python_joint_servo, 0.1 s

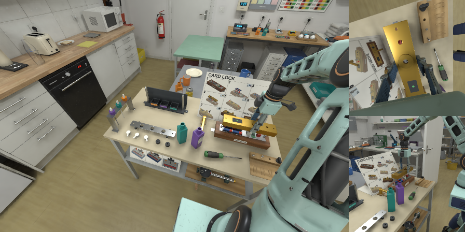R joints 20 34 11 93 -8 54 -96, 543 -110 140, -1 0 -100, -100 0 1, 59. Torso joints 405. Base. Camera -3 159 681, 65 20 -73, 30 -95 0
arm.servo_j([0.355, 0.586, 0.199, 1.632, -0.136, 0.948, -1.680])
arm.gripper.move(0.059)
torso.move(0.405)
base.move(0.000, 0.000, 0.000)

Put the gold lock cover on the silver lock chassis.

arm.servo_j([0.347, 0.630, 0.196, 1.606, -0.143, 0.920, -1.672])
arm.gripper.move(0.049)
